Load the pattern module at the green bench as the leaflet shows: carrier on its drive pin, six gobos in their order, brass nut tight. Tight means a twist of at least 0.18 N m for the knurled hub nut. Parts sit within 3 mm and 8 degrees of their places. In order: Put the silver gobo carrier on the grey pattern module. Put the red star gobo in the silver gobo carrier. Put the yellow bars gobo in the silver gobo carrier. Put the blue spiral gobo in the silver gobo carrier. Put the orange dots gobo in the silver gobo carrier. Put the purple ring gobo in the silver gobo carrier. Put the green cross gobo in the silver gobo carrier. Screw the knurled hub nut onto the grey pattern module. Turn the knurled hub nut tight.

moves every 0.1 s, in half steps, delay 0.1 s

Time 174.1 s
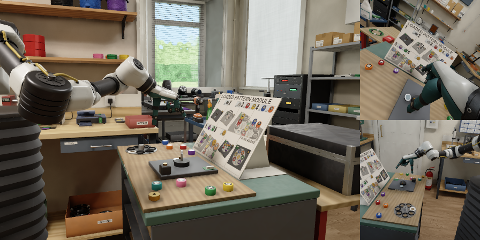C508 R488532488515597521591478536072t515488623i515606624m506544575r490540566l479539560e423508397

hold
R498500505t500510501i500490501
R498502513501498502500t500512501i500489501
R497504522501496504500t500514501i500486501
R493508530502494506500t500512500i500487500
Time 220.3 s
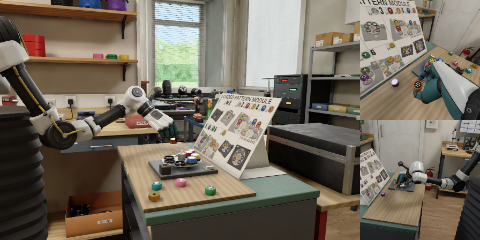C508 R491555505536587534568500427014t515525624i515566625m506545563r490542557l478541551e397544461

R515478389500508500500
R516480391500506500500
R515480389497506499500
R514488394497506499500
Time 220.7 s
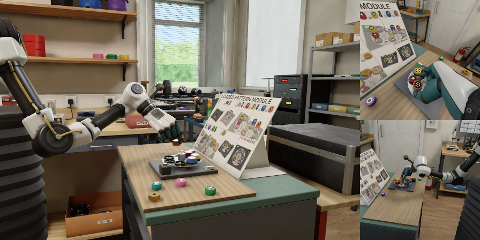C508 R495552483538587533565501424015t515525624i515566625m506545563r490542556l478541551e404542437

R513506401498506501500
R508520425
R504530456500502500500
R501526485500502500500
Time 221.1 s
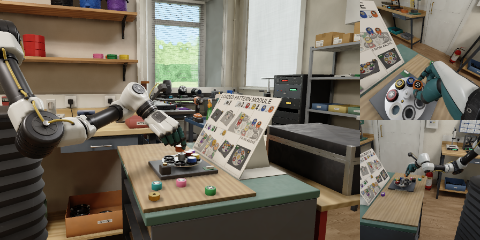C508 R498553463539587531562500421015t515525624i515566625m506545563r490542556l478541551e410532411

R499518498
R499508504
hold
hold
